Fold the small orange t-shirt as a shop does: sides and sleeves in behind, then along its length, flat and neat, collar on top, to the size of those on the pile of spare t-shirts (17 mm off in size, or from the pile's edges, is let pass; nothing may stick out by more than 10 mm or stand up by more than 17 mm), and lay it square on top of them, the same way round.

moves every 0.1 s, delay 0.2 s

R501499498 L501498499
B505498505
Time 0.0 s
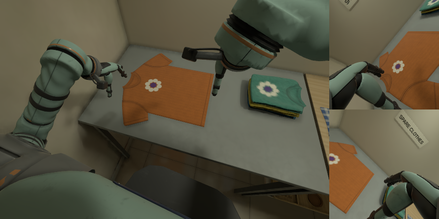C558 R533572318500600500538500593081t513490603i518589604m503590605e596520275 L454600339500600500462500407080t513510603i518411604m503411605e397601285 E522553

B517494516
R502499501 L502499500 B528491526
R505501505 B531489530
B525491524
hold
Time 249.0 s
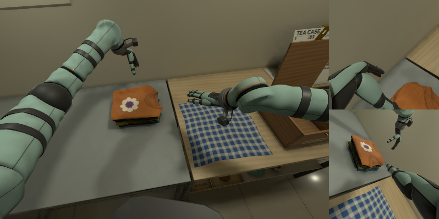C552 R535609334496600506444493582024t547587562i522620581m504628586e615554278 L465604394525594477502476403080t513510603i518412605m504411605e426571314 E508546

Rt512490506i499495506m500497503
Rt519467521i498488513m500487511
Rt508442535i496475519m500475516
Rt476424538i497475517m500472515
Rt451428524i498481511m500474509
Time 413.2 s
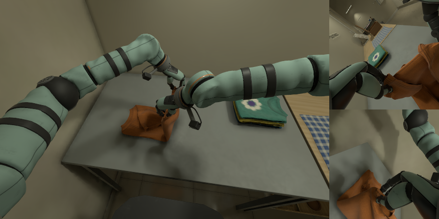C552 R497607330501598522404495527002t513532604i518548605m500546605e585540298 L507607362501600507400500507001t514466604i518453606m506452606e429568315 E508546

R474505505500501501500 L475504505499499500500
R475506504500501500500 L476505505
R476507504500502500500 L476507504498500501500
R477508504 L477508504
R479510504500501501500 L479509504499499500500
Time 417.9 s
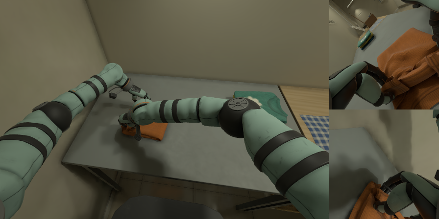C552 R459642339502598518406496534028t512519605i518559605m503560605e542569298 L470642371500600500400500503029t512481604i518440605m503440605e423583308 E508546

Rt501493500i500506500m500506500 Lt501507500i500494500m500493500
Rt501498500i500501500m500501500 Lt500502500i500498500m500498500
Rt500493500i500507500m500507500 L500498498t500507500i500493500m500493500
R500499498t500494500i500506500m500506500
R499499498i500506500 L499498499
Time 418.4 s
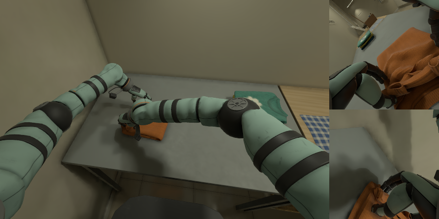C552 R459642339502598518406496534039t513514605i518565605m503565605e542569298 L470642371500600500400500503041t513488604i518434605m503434605e423583308 E508546

R498498499 L498498499500499501500
R496498500500500501500e496508496 L496498499
R493498500e495511494 L493498499500500501500
R491499500501500502500e491508495 L491498500501500502500
R491499500 L491499501
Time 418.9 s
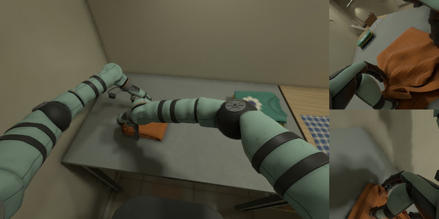C552 R457642340501598518406495534050t513508605i518571606m503571605e540572296 L468642371499600500400499503050t513492604i518429605m503429605e422583308 E508546

R490498500501500501500 L490499500500500501500
R489498501501500502500 L490498500
R489498501 L490498500500500502500
R491498501501500501500 L490498501
R492499500501500501500 L491498500500500502500
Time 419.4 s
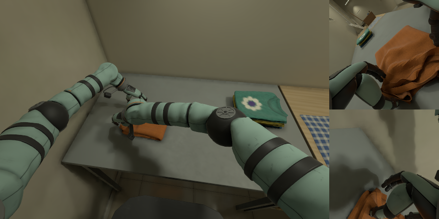C552 R451642341499598519406492534050t513508605i518571606m503571605e533574293 L462642372497600500400497503050t513492604i518429605m503429605e421582308 E508546

R493499499501500502500 L492498500
R495498499 L494498500
R498498499 L496498499500500502500
R499497498 L497497499500499501500
R500495498500501500500 L498495499
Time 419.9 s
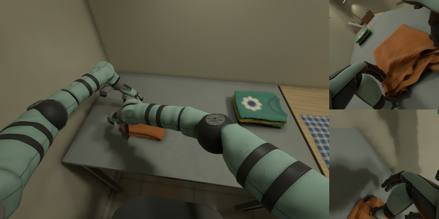C552 R447643342497598520406490534051t513508605i518571606m503571605e529575291 L457642373494600500400494503050t513492604i518429605m503429605e420581308 E508546

R501492498500502499500 L499493498501498499500e495496500
R502490497500501498500 L499490498501497499500
R501488497500501498500 L499488498500497499500
R501487497499501499500 L500487498500498499500
R502486498499501499500 L500486498500498499500
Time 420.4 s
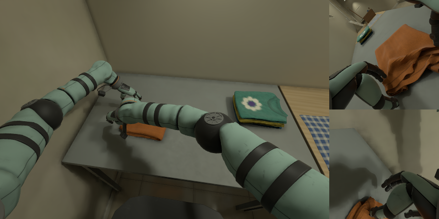C552 R446640341499598519407492535051t513508605i518571606m503571605e529573292 L456640374495600500400495499050t513492604i518429605m503429605e416579307 E508546

R501486498499501499500 L501486499500498499500
R501490498500501499500 L501491499500499499500
hold
L500498498
hold
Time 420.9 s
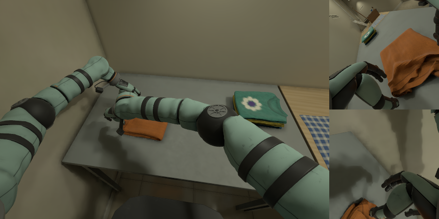C552 R446635341501598518407494537051t513508605i518571606m503571605e529569293 L456635374497600500400497496050t513492604i518429605m503429605e414578307 E508546

R502498498i500499500m500499500 L501498498t500499500i500501500m500501500
R505497497 L504496498
R508495496500500499500t500503500i500498500m500497500 L508494497t500497500i500503500m500502500
R513493496t500505500m500499500 L513493496t500494500i500504500
R517491495499500499500t501514498i500493499m500496499 L516492495500500499500t500497500i500503500m500502500
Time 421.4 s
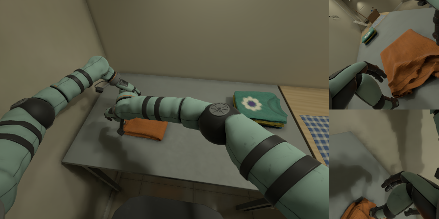C552 R448634341502598518407495537049t513508605i518570605m503570605e532568295 L457634373497600500400497496049t513491604i518430605m503430605e414578307 E508546

R521491494t500504500i500496500m500496500e522489510 L520490494t500495500i500503500
R524491494499500499500t500509499i500494499m500495499 L523490493500500499500t501485498i500510499m500506499
R525492493499499498500t499499500i500499500m500499500 L524492492500500499500t500496500i500504500m500505500
R525493493499499498500t500502500i500495500m500495500 L523493493t500497500i500504500m500505500
R525495493498500498500 L523494493500500498500i500501501m500504501
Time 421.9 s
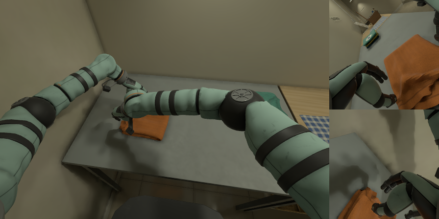C552 R459630339504598518407497537033t513518604i518564605m503565605e544563300 L468630371498600500400498496030t513480603i518439605m503435605e414577307 E508546

R525496493t500502500i500496500 L524496493t500498500i500501500m500501500
R525498493499500499500t500501500m500498500 L525498492t501485497i499509498m500504499
R527499493t501508499i500495499m500498499 L525498492t500497501i500504500m500504500
R528501492t500500501i500499500m500498500 L527499492m500505500
R529502492t500502501i500497501m500496501 L529501491t499503501i500501501m500504500
